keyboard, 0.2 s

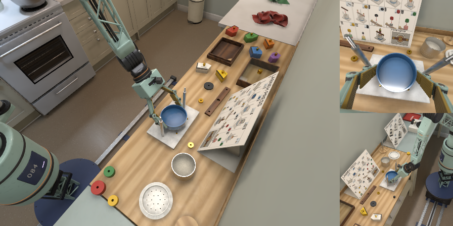R -13 754 493, 51 79 -34, -56 0 -83, 135. Base. Camera 1626, -3 83 56, 100 3 0

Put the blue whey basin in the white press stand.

> x9
